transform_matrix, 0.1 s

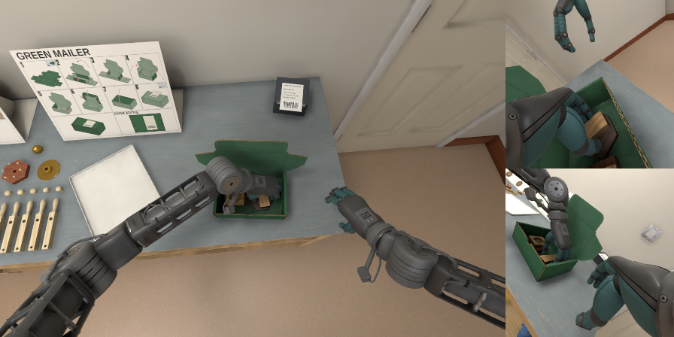R 348 -229 945, 21 8 -97, 88 41 22, 60, tips 15 10 124, 21 84 126, 4 84 125, -12 85 122. L 419 -34 848, 0 0 -100, -12 99 0, 41, tips 15 -18 124, 21 -75 125, 4 -74 125, -12 -75 121. Base. Head 0 69. Camera 216 0 1616, 36 0 -93, 0 -100 0
right matrix: -0.421 0.883 0.209 0.348 0.907 0.414 0.079 -0.229 -0.017 0.223 -0.975 0.945; gripper: 0.060; thumb: 0.015 0.010 0.124; index: 0.021 0.084 0.126; middle: 0.004 0.084 0.125; ring: -0.012 0.085 0.122
left matrix: -0.993 -0.122 -0.002 0.419 -0.122 0.993 0.004 -0.034 0.002 0.004 -1.000 0.848; gripper: 0.041; thumb: 0.015 -0.018 0.124; index: 0.021 -0.075 0.125; middle: 0.004 -0.074 0.125; ring: -0.012 -0.075 0.121
base: 0.000 0.000 0.000
head: -0.001 1.200

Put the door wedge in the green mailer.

right thumb: 0.015 0.009 0.125; index: 0.021 0.084 0.125; ring: -0.012 0.084 0.122
left matrix: -0.993 -0.122 -0.002 0.418 -0.122 0.993 0.004 -0.034 0.002 0.004 -1.000 0.850; thumb: 0.015 -0.019 0.124; index: 0.020 -0.076 0.125; middle: 0.004 -0.073 0.125
head: 0.002 1.199
